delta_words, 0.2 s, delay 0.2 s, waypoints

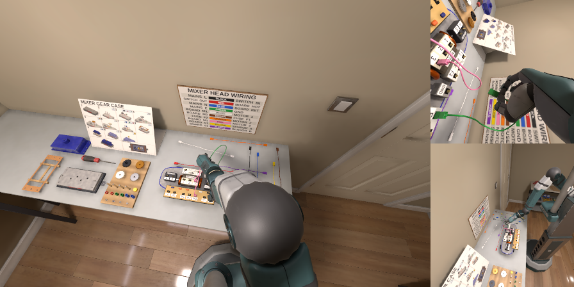R -24 713 358, 26 74 62, -78 -21 58, 0, tips 20 44 107, 22 55 108, 7 45 63. Base. Head 82 58. Camera 930, 0 85 53, 100 0 0

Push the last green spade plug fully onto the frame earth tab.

R left 8 down 2 near 6 tipaway 11 ccw 9 tipright 12t500514491i499488493m500500500 B500500499 E497500
